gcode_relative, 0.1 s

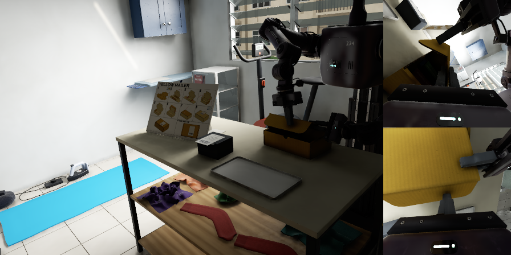R 513 57 945, -3 18 -98, -13 97 18, 0. L 434 98 926, 20 -98 -4, -56 -15 81, 8. Base. Camera 1369 872 1337, -42 -85 -32, -88 47 -9

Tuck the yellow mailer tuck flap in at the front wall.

T1 G91 G1 X-4.1 Y-0.3 Z-4.9
T2 G91 G1 X0.2 Y0.0 Z-1.5 A-0.2 B0.9 C0.1 S2.5
